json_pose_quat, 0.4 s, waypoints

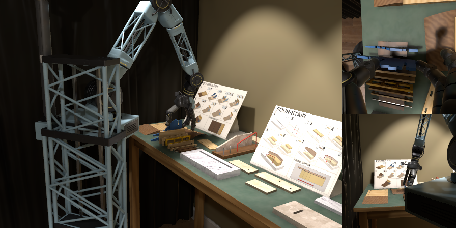R 519 -172 948, -1 34 -94, 77 -60 -22, 76, tips 0 -54 175, 30 94 176, 0 45 178, -30 94 176. Camera -1328 -897 1505, 90 37 -25, 38 -92 1
{"arm": {"position": [0.519, -0.172, 0.948], "rotation": [0.156, -0.891, -0.421, -0.067], "gripper": 0.076, "thumb": [0.000, -0.054, 0.175], "index": [0.030, 0.094, 0.176], "middle": [0.000, 0.045, 0.178], "ring": [-0.030, 0.094, 0.176]}}

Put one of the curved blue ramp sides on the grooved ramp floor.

{"arm": {"position": [0.526, -0.168, 0.987], "rotation": [0.165, -0.889, -0.421, -0.080], "gripper": 0.061, "thumb": [0.000, -0.044, 0.175], "index": [0.030, 0.095, 0.176], "middle": [0.000, 0.031, 0.177]}}
